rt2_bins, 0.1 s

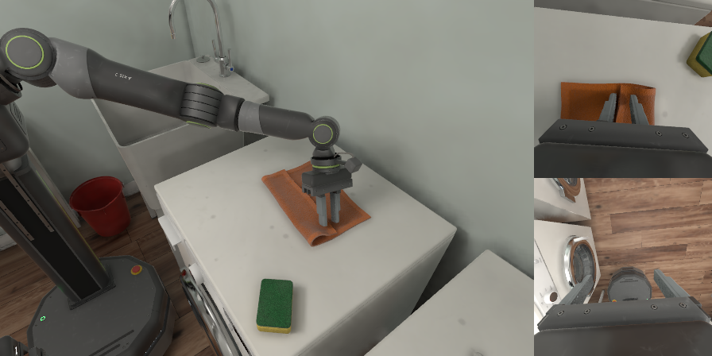R 599 27 99, 0 0 -100, 0 -100 0, 110. L 565 661 31, 42 -21 -88, -15 -97 17, 24. Camera 917 279 627, -63 39 -67, 56 83 -5

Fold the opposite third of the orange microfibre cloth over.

0 128 128 128 128 128 128 0 123 130 135 128 128 128 199
